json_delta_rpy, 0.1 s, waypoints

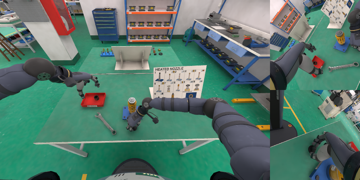R 378 5 21, 0 0 -100, -52 85 1, 29, tips 15 24 124, 24 69 125, 6 68 125, -10 40 66, -21 39 59. L 466 239 309, 0 0 -100, -87 49 0, 80, tips 15 1 125, 24 -94 126, 6 -94 125, -10 -41 67, -21 -39 60. Base. Head 0 48. Camera 129 0 686, 67 0 -74, 0 -100 0

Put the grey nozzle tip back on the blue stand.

{"right": {"position": {"x": 0.1, "y": 0.0, "z": 0.8}, "rotation": {"roll": 0.0, "pitch": 0.0, "yaw": -0.2}, "grip": 0.21, "thumb": {"thumb_x": 0.0, "thumb_y": 4.2, "thumb_z": 0.0}, "index": {"index_x": 0.0, "index_y": -5.2, "index_z": 0.0}, "middle": {"middle_x": 0.0, "middle_y": -5.1, "middle_z": 0.0}, "ring": {"ring_x": 0.1, "ring_y": 0.3, "ring_z": -0.8}, "little": {"little_x": 0.2, "little_y": -0.1, "little_z": -0.1}}, "left": {"position": {"x": -0.1, "y": 1.0, "z": -0.1}, "rotation": {"roll": -0.2, "pitch": -0.4, "yaw": 0.2}, "thumb": {"thumb_x": 0.1, "thumb_y": -0.1, "thumb_z": 0.0}, "index": {"index_x": 0.0, "index_y": -0.2, "index_z": 0.0}, "middle": {"middle_x": 0.0, "middle_y": -0.2, "middle_z": 0.0}, "ring": {"ring_x": 0.0, "ring_y": -0.1, "ring_z": 0.0}, "little": {"little_x": -0.2, "little_y": -0.4, "little_z": -0.4}}, "base": {"forward": 0.1, "left": 0.0, "turn_left": 0.1}, "head": {"pan": -0.2, "tilt": -0.4}}
